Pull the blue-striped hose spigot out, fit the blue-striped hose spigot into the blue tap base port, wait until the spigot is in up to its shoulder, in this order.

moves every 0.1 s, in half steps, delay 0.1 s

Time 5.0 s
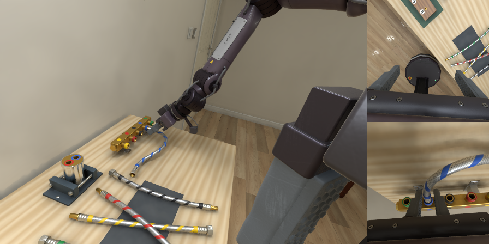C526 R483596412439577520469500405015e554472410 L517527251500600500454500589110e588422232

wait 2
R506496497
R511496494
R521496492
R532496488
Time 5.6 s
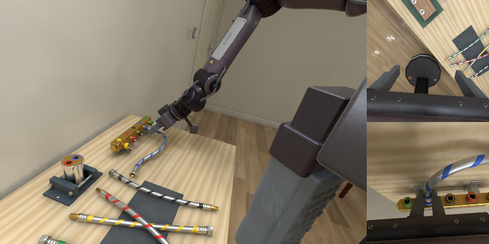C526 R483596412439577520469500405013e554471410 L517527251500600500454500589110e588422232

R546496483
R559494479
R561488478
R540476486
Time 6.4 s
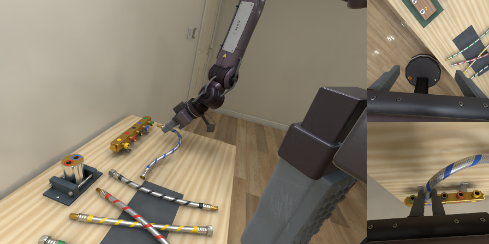C526 R496588407439577520469500405013e547457404 L517527251500600500454500589110e588422232

R511434496e482438459
R507452497
R504472499 L502498500
R502488502 L500500502
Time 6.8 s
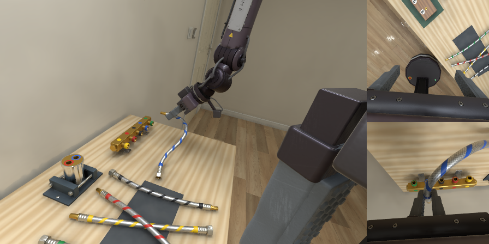C526 R498574406439577520469500405013e543443395 L518527250500600500454500589110e588422231

hold
hold
hold
hold
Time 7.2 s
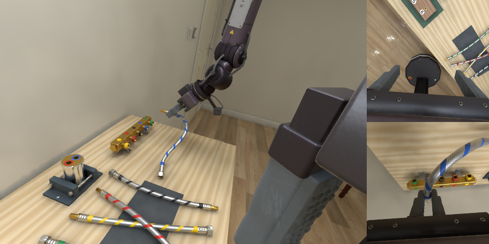C526 R498573407439577520469500405013e543442394 L517527251500600500454500589110e588422232

hold
hold
R502496500
hold
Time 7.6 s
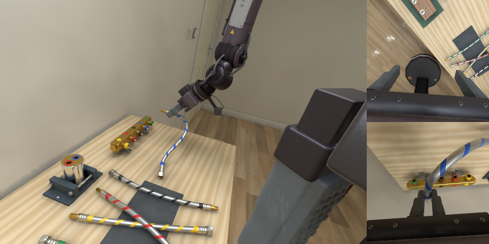C526 R498573406439577520469500405013e543442394 L517527250500600500454500589110e588422232

hold
hold
R505486493492506501500
R504476489485516505500 L504498499
R498468478477524508500
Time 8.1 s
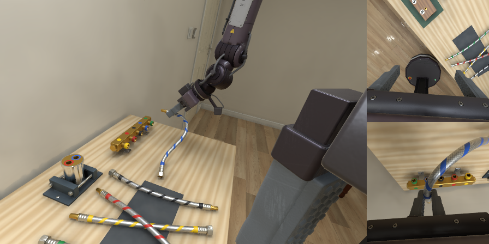C526 R498572406439577519468498405013e543441394 L517527251500600500454500589110e588422232

R494466467469530510500
R486468458463538511500
R481474453459542512500
R476478450460542514500
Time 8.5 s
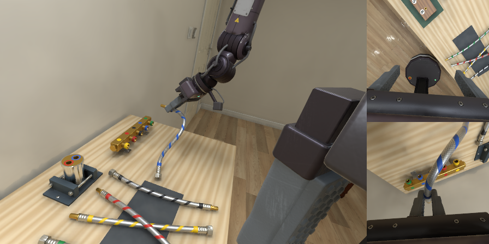C526 R495565398437576516445471422013e548434395 L517527250500600500454500589110e588422232

R472484450460542514500e516508519
R472486448460542514500e512516522
R472488450460542514500e513524526
R470490451458544514500
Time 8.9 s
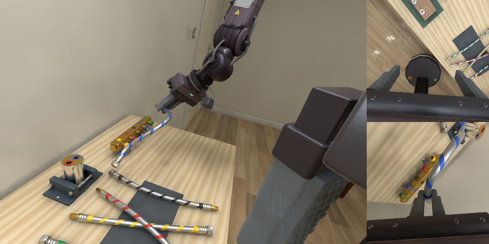C526 R489562387435574514429446455013e552437399 L517527251500600500454500589110e588422232

R468492451458544514500
R466492451460542514500
R466494451460542514500
R466496451460542514500
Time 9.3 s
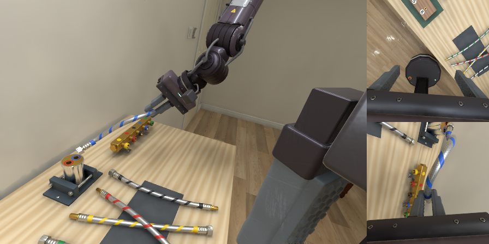C526 R482561378432572513427432494013e554444404 L517527251500600500454500589110e588422232

R465496454458542514500
R463498456458542514500
R463498456460544514500
R463500456460544514500
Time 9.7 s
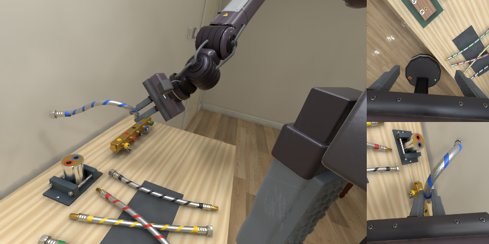C526 R473561368429569513439430538013e555459409 L517527251500600500454500589110e588422232

R461502456460542514500
R460502459460542514500
R460502461460542514500
R458506463460542514500
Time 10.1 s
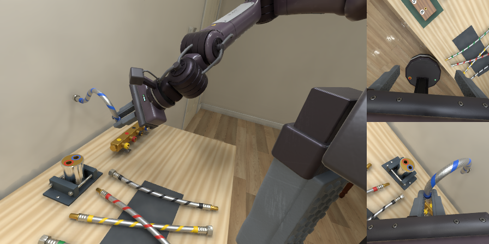C526 R464562359427567516464444574013e554479409 L517527251500600500454500589110e588422232

R457508465460542514500
R455510468460542516500
R456512472460542516500
R459516479464538513500
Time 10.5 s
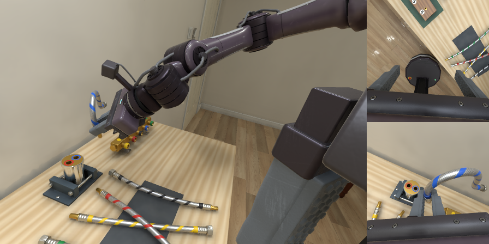C526 R452565350426565520502472596013e552503400 L517527251500600500454500589110e588422232

R463520485467534510500
R472520491475526509500
R481520497481520508500
R490514500489512506500
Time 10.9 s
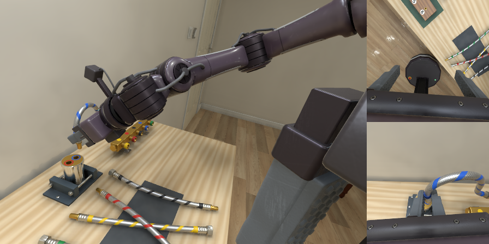C526 R445569347427565523524494597013e551510393 L517527250500600500454500589110e588422232

R496508501496504503500
R500502502498502502500
hold
R504498499502500500500
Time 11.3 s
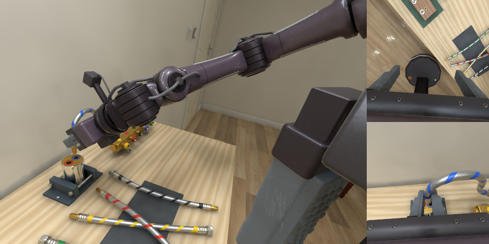C526 R443572348427564523530500595013e550512391 L517527251500600500454500589110e588422232

hold
R502496500
R502498502
R503504504
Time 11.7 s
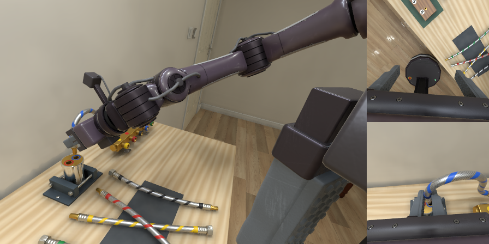C526 R443572348427564524530500595013e550512391 L517527250500600500454500589110e588422232

R503510504
R502512502
R502510500
R502510500
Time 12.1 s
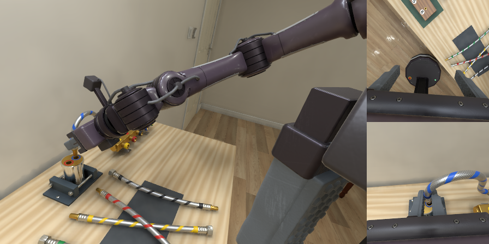C526 R443575348427564524530500595013e550513390 L517527251500600500454500589110e588422232

R504510499
R504510499
R504508499
R502504500
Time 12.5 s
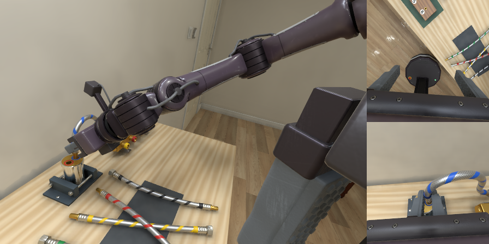C526 R443577348427564524530500595013e550513390 L517527251500600500454500589110e588422232

hold
hold
R502512500
R502520500500500498500
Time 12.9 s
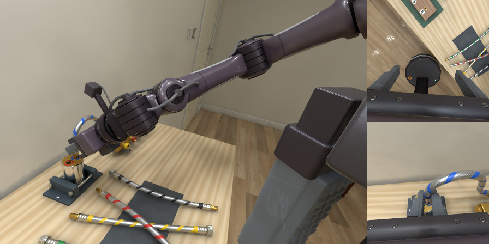C526 R443578348427564524531500595013e550514389 L517527250500600500454500589110e588422232

R500526500
R500526500
R500534500499498496500
R500540500499498494500
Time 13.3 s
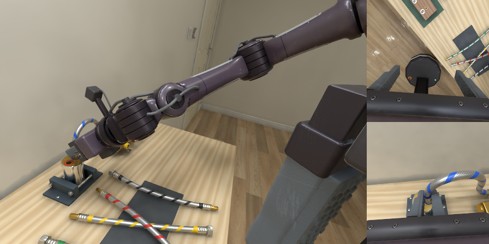C526 R443580348427564524531500595013e550514388 L518526250500600500454500589110e588422232

R500536500
hold
hold
R502518500499498496500
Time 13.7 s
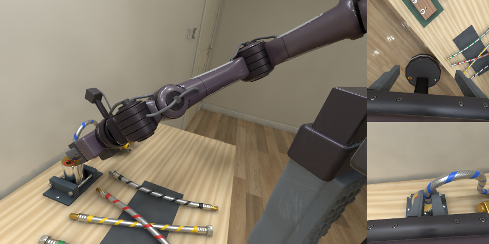C526 R443581348427564524531500595013e550515387 L518527250500600500454500589110e587422232

R502504500502498500500
R502496500
R502490500
R502488500
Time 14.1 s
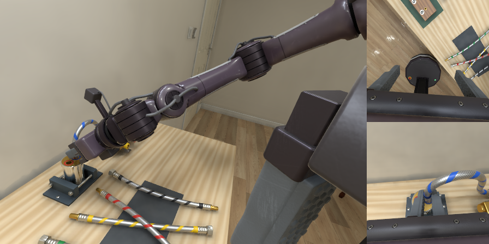C526 R443581348427565523530499595013e550515389 L517527251500600500454500589110e588422232

hold
hold
hold
hold
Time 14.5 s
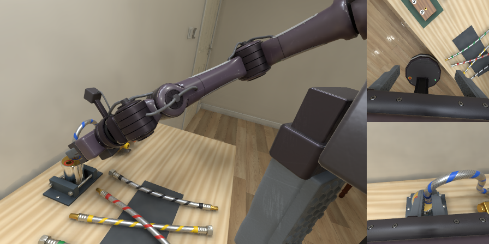C526 R443581348427565523530499595013e550515389 L517527251500600500454500589110e588422232

R502492500
R502496500500500502532
hold
hold
hold
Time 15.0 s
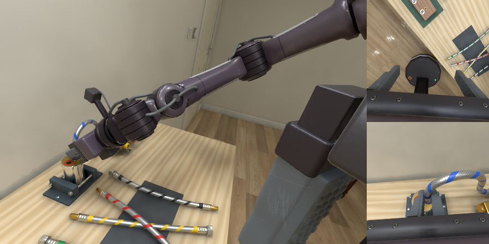C526 R443581348427565523530500595013e550515389 L517527251500600500454500589110e588422232

hold
R506502499500500500500
hold
hold
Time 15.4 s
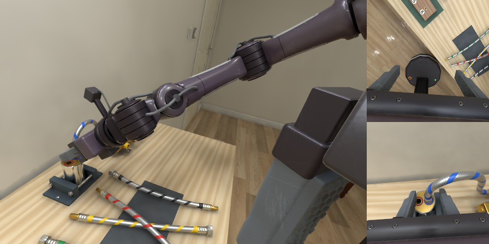C526 R442580348427564523530500595045e550515389 L517527251500600500454500589110e588422232

R506498499
R515492495
R529482492e502490512
R548472487
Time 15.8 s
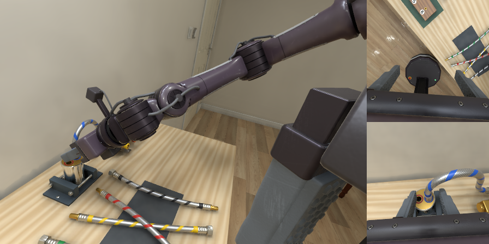C526 R445579347427564523530500595045e551513391 L517527251500600500454500589110e588422232

R561464480
R567460479
R563460480
R554466482
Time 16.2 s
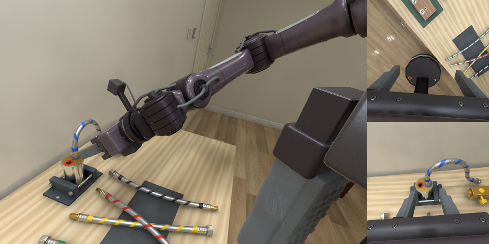C526 R457572344427564523530500595045e554510396 L517527251500600500454500589110e588422232

R542474486
R525486493
hold
hold
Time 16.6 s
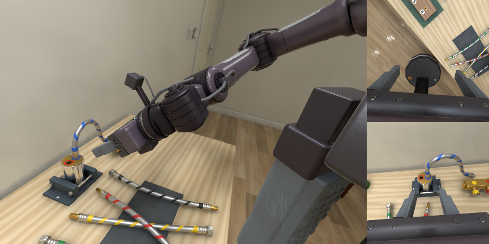C526 R464568341427564523530500595045e557509399 L517527250500600500454500589110e588422232

hold
hold
hold
hold
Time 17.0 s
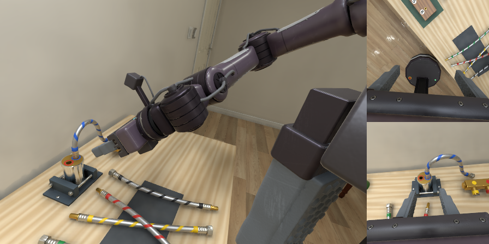C526 R464568342427564523530500595045e557509399 L517527251500600500454500589110e588422232

hold
hold
hold
hold
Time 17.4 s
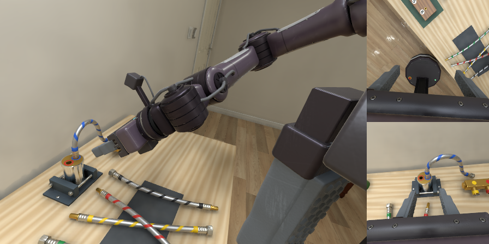C526 R464568341427564523530500595045e557509399 L517527251500600500454500589110e588422232

hold
hold
hold
hold
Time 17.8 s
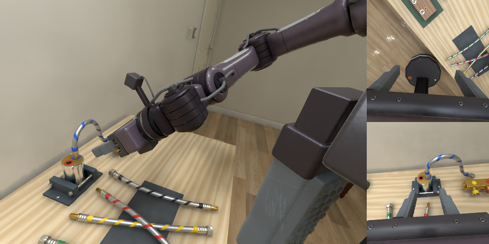C526 R464568341427564523530500595045e557509399 L517527251500600500454500589110e588422232

hold
hold
hold
hold
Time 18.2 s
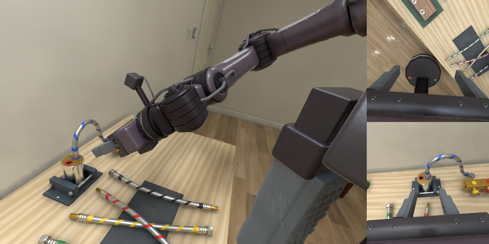C526 R464568341427564523530500595045e557509399 L517527251500600500454500589110e588422232

done
